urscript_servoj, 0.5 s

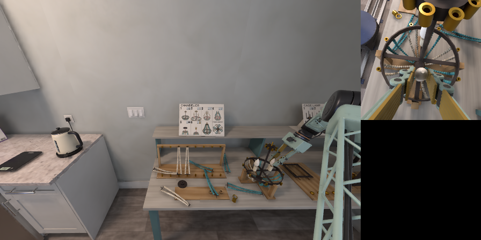R joints 43 59 66 21 73 38, 769 -524 201, 2 43 -90, 100 0 3, 31. Torso joints 167. Base. Camera 71 209 881, 91 -1 -42, -1 -100 0
servoj([0.7427, 1.0352, 1.1492, 0.3593, 1.2739, 0.6627])
rq_move(210)
set_torso([0.167])
set_base([0.000, 0.000, 0.0000])

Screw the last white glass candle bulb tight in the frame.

servoj([0.7802, 0.8720, 1.5499, 0.6607, 0.7800, 1.1898])
rq_move(215)
set_base([0.000, 0.000, 0.0006])
